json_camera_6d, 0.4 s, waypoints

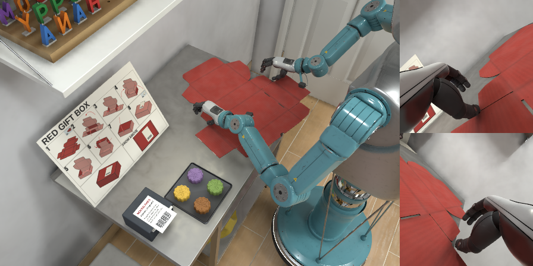R 298 -255 1562, -41 33 85, -76 -64 -11, 44, tips 10 18 124, 21 77 125, 4 77 125. L 17 -65 1415, -35 27 90, 66 75 2, 44, tips 15 -18 124, 21 -77 125, 4 -77 125. Base. Camera 1116, 0 -60 -80
{"right": {"position": [0.298, -0.255, 1.562], "rotation": [-0.508, 0.693, -0.512, -0.760, -0.640, -0.112], "gripper": 0.044, "thumb": [0.010, 0.018, 0.124], "index": [0.021, 0.077, 0.125], "middle": [0.004, 0.077, 0.125]}, "left": {"position": [0.017, -0.065, 1.415], "rotation": [0.672, -0.597, 0.439, 0.656, 0.755, 0.023], "gripper": 0.044, "thumb": [0.015, -0.018, 0.124], "index": [0.021, -0.077, 0.125], "middle": [0.004, -0.077, 0.125]}, "base": [0.000, 0.000, 0.000]}

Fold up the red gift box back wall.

{"right": {"position": [0.296, -0.241, 1.550], "rotation": [-0.501, 0.691, -0.521, -0.763, -0.637, -0.111], "gripper": 0.046, "thumb": [0.022, 0.016, 0.124], "index": [0.021, 0.077, 0.125], "middle": [0.004, 0.077, 0.125]}, "left": {"position": [0.051, -0.020, 1.387], "rotation": [0.656, -0.605, 0.452, 0.666, 0.745, 0.032], "gripper": 0.052, "thumb": [0.015, -0.010, 0.124], "index": [0.021, -0.077, 0.126], "middle": [0.004, -0.078, 0.125]}, "base": [0.000, 0.000, 0.000]}
